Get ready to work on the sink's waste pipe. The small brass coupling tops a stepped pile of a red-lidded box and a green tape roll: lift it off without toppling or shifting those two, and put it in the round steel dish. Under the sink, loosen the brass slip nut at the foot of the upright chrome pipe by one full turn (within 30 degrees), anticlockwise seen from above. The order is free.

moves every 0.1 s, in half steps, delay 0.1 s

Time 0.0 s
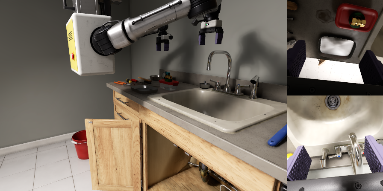C515 R586488479500600500450500587094e547454408 L535494591500600500550500413094e458464612

hold
B500503496
B500509485
B500518469
B500528454
B498536443
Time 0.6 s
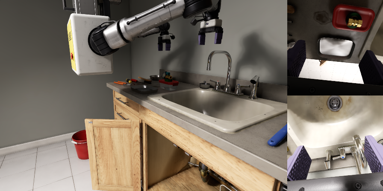C515 R583488474500600500456500590094e542454406 L540494588500600500544500410094e462464613

B496541434
B495544429
B493544427
B490543429
B488538435
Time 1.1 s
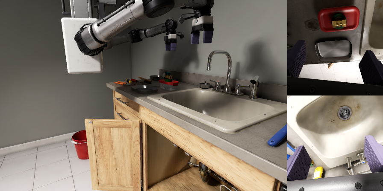C515 R564488454500600500480500598094e509454399 L550493575500600500520500402094e481464619

B488532444
B490525455
B493517469
B496508485
hold
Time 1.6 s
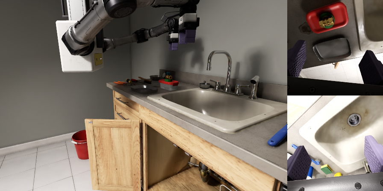C515 R546488442500600500497500600094e479454397 L552494564500600500503500400094e494464619

hold
hold
hold
hold
L492514501500494500486
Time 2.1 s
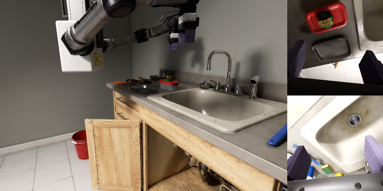C515 R546488441500600500497500600094e478454397 L552494564500600500503500400094e494464618

L482528503500486500500
L472548504500478500500
L463560505500470500500
L457570507500466500500
L455574507500466500500
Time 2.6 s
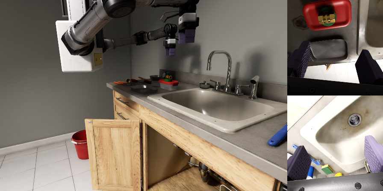C515 R546488441500600500497500600094e478454397 L546505565500600500522500402080e492468624

L455572507500466500500
L457566507500468502500
L467552505498474502500
L478536502498482500500
L488518501
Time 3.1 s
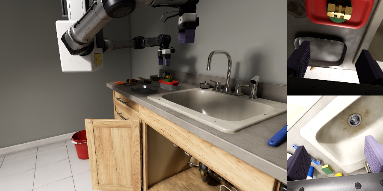C515 R546488441500600500497500600094e478454397 L535521566500600500548500412080e488477632

L496506500500498500500
L500500500
hold
L504502502
L515512507
L531526514
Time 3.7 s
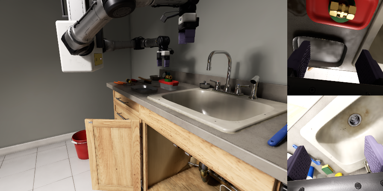C515 R546488441500600500497500600094e478454397 L535523566500600500550500413080e487478633

L550544522502502500500
L558558525e511522485
L543566517e511524487
L521566510
L506558504
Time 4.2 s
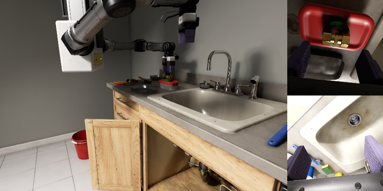C515 R546488441500600500497500600094e478454397 L546535571500600500549501413080e490483630

L502548500
L500528500
hold
hold
hold
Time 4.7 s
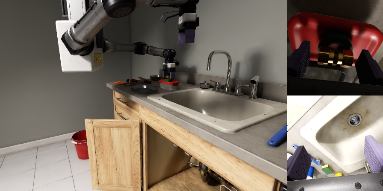C515 R546488441500600500497500600094e478454397 L547545572500600501549500413080e490488629

L500498500500500500460
L500500500500500500460
L500500500500500500460
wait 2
L500500500500500500460
L500500500500500500460
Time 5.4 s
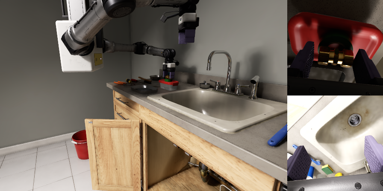C515 R546488441500600500497500600094e478454397 L547545572500600501549500413064e490488629

L500500500500500500460
L500500500500500500490
L500500500500500500490
R495506508504502500500 L500490500500500500490
R486520523508506499500 L500470500
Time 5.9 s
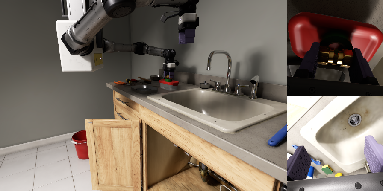C515 R546488442500600500497500600094e478454397 L547545572500600501549501413051e490488629

R475536542514512497500 L500446506
R465550559522518496500 L497424516
R460558569529522494500 L491424537500498500500
R458560571531522494500 L483446569500494500500
R458558569530522496500e487528481 L475474592500492502500
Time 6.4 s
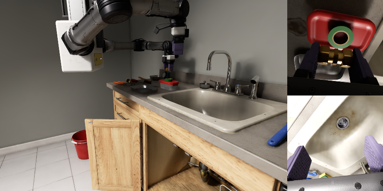C515 R538499455505598518511482598094e476459392 L545529577501600500550500413051e488481633

R461556567530520498500 L472494602500492502500
R465552561530520498500 L474504602500492500500
R467550560532520499500 L472508602500492500500e437502557
R470546556532518501500 L472508604500492500500e436498553
R470544552532516501500 L472508604500492500500
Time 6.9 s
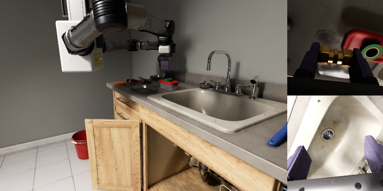C515 R528513472513590543528455585094e473468388 L538529604500600500556500417051e473481649

R472542548532516501500 L474508604500492500500
R474540544534516501500 L472508602500492500500
R477536540534516503500 L472506602500492500500
R479534536532516503500 L472506604500492500500
R479530532532514503500 L474508604500492500500
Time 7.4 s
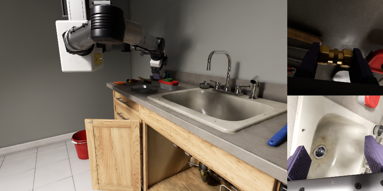C515 R521524484520573565540433563094e471477385 L531531632500600499562500422051e456482660

R482528529534512503500 L474508604502492500500
R484526525534512505500e492528493 L472508602502492500500
R484524523534512505500 L472512602500492500500e459500513
R486520519534512505500 L474518600500492500500e467498511
R487518513534512505500 L477524594500492500500
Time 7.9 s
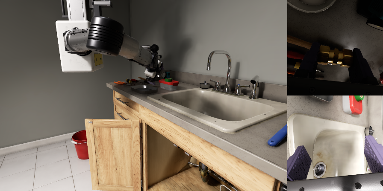C515 R517531492527551581548420535094e469486383 L524534660500600499568500426051e443483666

R489514509530510504500 L480532575
R492510505524508504500 L486536545502496500500
R496504502516506501500 L494528520
R498502500 L500514506
hold
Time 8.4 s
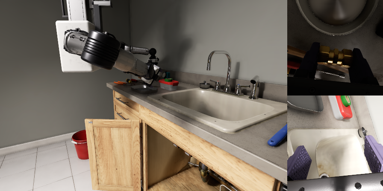C515 R514534493532534589552416513094e466495382 L520541674500600500571500429051e439485667

hold
R502500500
hold
L502500502
R498502500506502502500 L509508511
R496506500514504505500 L516518521
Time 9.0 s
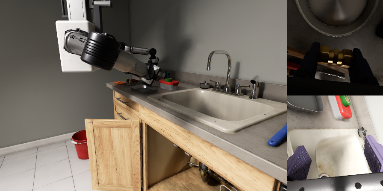C515 R515534493532533589552416513094e466496382 L520542674500600500571500429051e439485667

R494508500522506506500 L529530536
R492508499528510504500 L538540549
R492508497532512504500e465560491 L540548551
R489510493532512506500e470546496 L532552547
R491506489530512506500e476530496 L522554530
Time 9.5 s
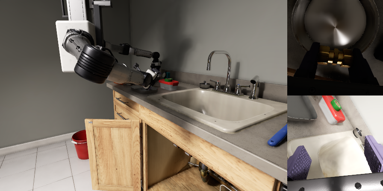C515 R513536493538514591556418489094e460505380 L529552685499600500571500429051e451489663

R491506487528512506500e478526496 L511552513
R491504489524510504500 L504542504
R493504491518508503500 L500530502
R498502496510504503500 L502514500
hold
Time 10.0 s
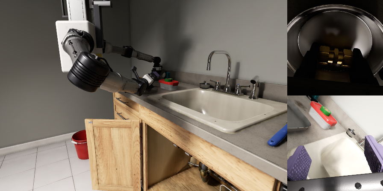C515 R510537490546497589558425467094e455512380 L531562688500600500571500429051e458494659

hold
hold
L498502500498500500523
hold
hold
hold
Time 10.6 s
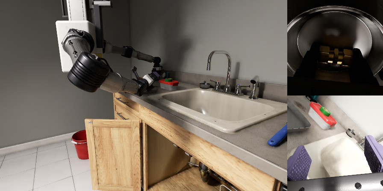C515 R511537490546497589558426467094e455512380 L531562688500600500571500429053e458495659

L500500500
hold
L502496500
R498500498506502500500 L500480500
R494502494512506501500 L500458500500500500520
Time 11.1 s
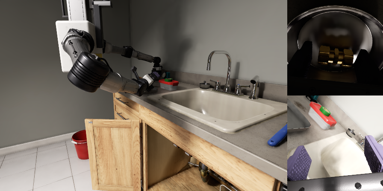C515 R510537490546496589558426467094e455512380 L531562688500600499571500429074e458495659

R491504491516510503500 L500432500
R489504489520512506500 L500412500
R487506487521512508500 L500398500
R485508487521512508500 L498394496
R483508487521514508500 L497394488
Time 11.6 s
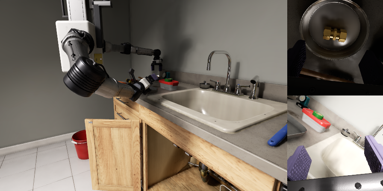C515 R508538487555484582557435450094e452515380 L531541688500600500571500429094e454487661

R481508486519514508500 L496396480e486456505
R479510486519514508500 L494400469e486460505
R479512486519516508500 L493402459
R475514488517518507500 L490406449
R473512488517518509500 L489410441
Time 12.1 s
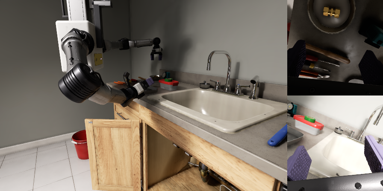C515 R502541484567474570553450431094e448520380 L529513680500600500571500429094e450477663

R471514490517516509500 L487418433
R471518492515518509500 L486426425
R468520494515518509500 L484432419
R466520493515518511500 L484434417
R464520495513520511500 L485436415
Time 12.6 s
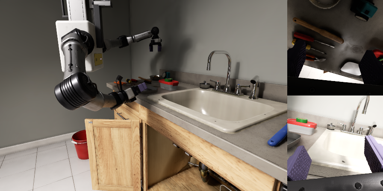C515 R494546481579472554544466417094e443527382 L525493661500600500571500429094e448472663

R462522495511520511500 L485438413
R460524499513520511500e484536519 L485438413e513468489
R458524499513520511500 L485440411e509456487
R458526501511520511500 L487438413e505440482
R456528503511520511500 L485438413e504432478
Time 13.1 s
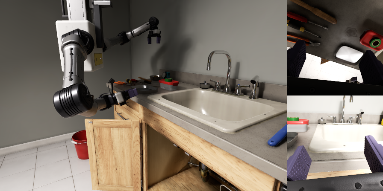C515 R484552480591475535530480407094e438537386 L521476638500600500571500429094e450464661

R456528505511520511500 L485436413e504430474
R453530506511520511500 L485438413e503424468
R453532506511520511500 L485438415e501420464
R451532506509520513500 L483438414e505428460
R451532508509522513500 L484438417e503430456
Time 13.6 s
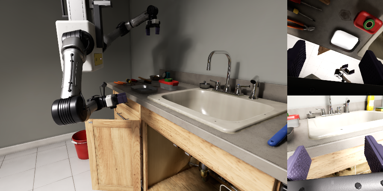C515 R471560482597483515514492401094e430549394 L517459615500600500571500429094e450445654

R451532508509520511500 L486444423e505440456
R459526507509516509500 L489454439e507456466
R472520504506512506500 L491470457
R488510503504508504500 L496484476
hold
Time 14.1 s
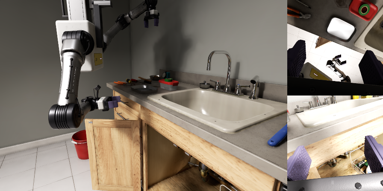C515 R461567483600490499499500400094e421558403 L513447598500600500571500429094e452431644

R500500500500500500500
hold
B501499501
B503495504
B506488509
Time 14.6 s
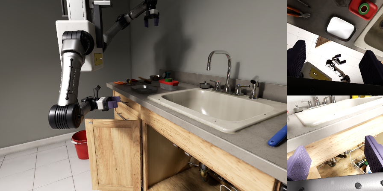C515 R461567484600491499499500400094e420558403 L513447598500600499571500429094e452430643

B511479516
B516470523
L502498498 B519461530
B521454535
B523447540
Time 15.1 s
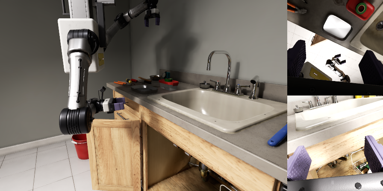C515 R472567474599491507507500400094e435558393 L515447592500600499576500435094e451431634

B524442543
B524437546
B522435547
B519433547
B517434546
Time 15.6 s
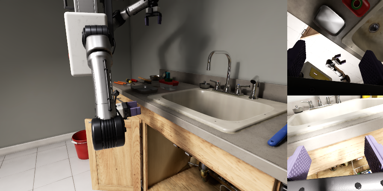C515 R493567454597491523523500403094e470558369 L516447577500600499586499449094e446430610

B515436545
B511440542
B508445538
B506452534
B504460528
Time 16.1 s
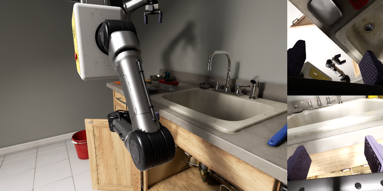C515 R512567435592491538538500408094e503558347 L515447561500600499593499462094e442430581

B502469522
B501478515
B500488508
hold
hold
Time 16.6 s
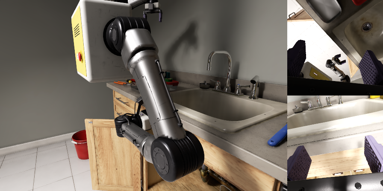C515 R519567428590491544544500410094e518558338 L514447554500600499595499468094e439430568

hold
hold
hold
hold
hold
R500502500 L500502500
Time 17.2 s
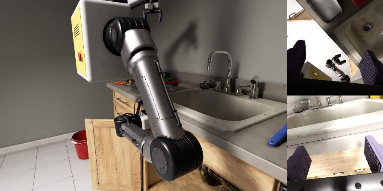C515 R518567428590491543544500410094e518558339 L514447554500600499595500468094e439430568

R500508500e500508500 L500508500e500508500
R500514500e500516500 L500516500e500516500
R500522500e500524500 L500522500e500524500
R500530500e500530500 L500528500e500530500
R500538500e500538500 L500538500e500538500
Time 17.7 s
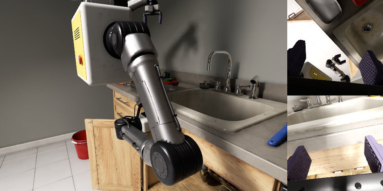C515 R518571428590491543544500410094e518561339 L514451554500600499595500468094e439433568

R500544500e500542500 L500546500e500542500
R500550500e498544500 L500552500e498546502
R500550500e498544500 L500550500e498546504
R500546500e500542500 L500544500e500544502
R500540500e500542500 L500538500e500542500
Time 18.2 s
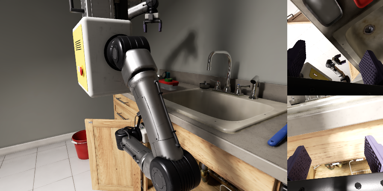C515 R518583428590491543544500410094e517572339 L514463554500600499595500468094e439445568

R500544500e500542500 L500542500e500542500
R500542500e500542500 L500542500e500542500
R500542500e500542500 L500542500e500542500
R500542500e500542500 L500542500e500542500
R500542500e500542500 L500542500e500542500
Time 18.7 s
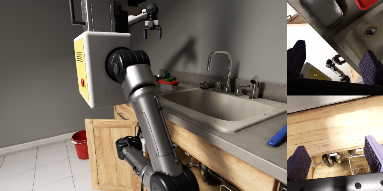C515 R518595428590491543544500410094e517583339 L514474554500600499595500468094e439456568

R500538500e500542500 L500540500e500540500
R500542500e500542500 L500542500e500542500
R500542500e500542500 L500542500e500542500
R500540500e500542500 L500540500e500542500
R500542500e500542500 L500542500e500542500
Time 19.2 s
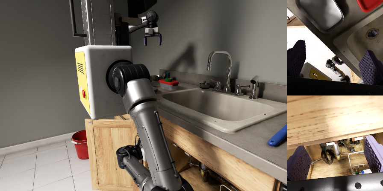C515 R518606428590491543544500410094e517595339 L514486554500600499595500468094e439467568

R500542500e500542500 L500542500e500542500
R500540500e500542500 L500540500e500542500
R500542500e500542500 L500542500e500542500
R500542500e500542500 L500542500e500542500
R500544500e500542500 L500542500e500542500
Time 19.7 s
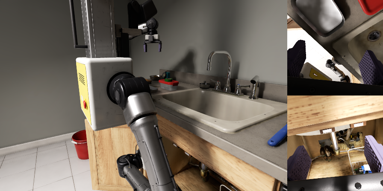C515 R518617428590491543544500410094e517606339 L514497554500600499595500468094e439479568

R500540500e500542500 L500540500e500540500
R500540500e500542500 L500540500e500540500
R500540500e500542500 L500540500e500542500
R500544500e500542500 L500544500e500542500
R500542500e500542500 L500542500e500542500
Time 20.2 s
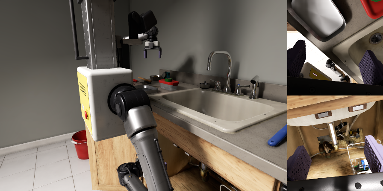C515 R518628428590491543544500410094e517617339 L514508554500600499595500468094e439490568

R500540500e500542500 L500540500e500542500
R500542500e500542500 L500542500e500542500
R500542500e500542500 L500544500e500542500
R500542500e500542500 L500542500e500542500
R500540500e500542500 L500540500e500540500
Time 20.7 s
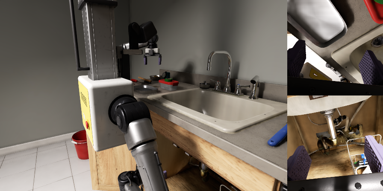C515 R518639428590491543544500410094e517628339 L514519554500600499595500468094e439501568

R500536500e502540500 L500534500e502538498
R500528500e502540498 L500528500e502534496
R500520500e502528498 L500520500e502526496
R500512500e500514500 L500512500e500514498
hold
